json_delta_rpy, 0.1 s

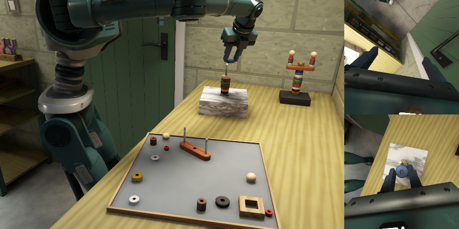R 562 -33 216, -6 50 -87, 99 12 0, 31. L 330 350 305, 0 0 -100, 0 100 0, 110. Base. Camera 220 -1041 436, 11 91 -40, 99 -12 1

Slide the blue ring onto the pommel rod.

{"right": {"position": {"x": -0.5, "y": 3.7, "z": -0.5}, "grip": 0.01}}
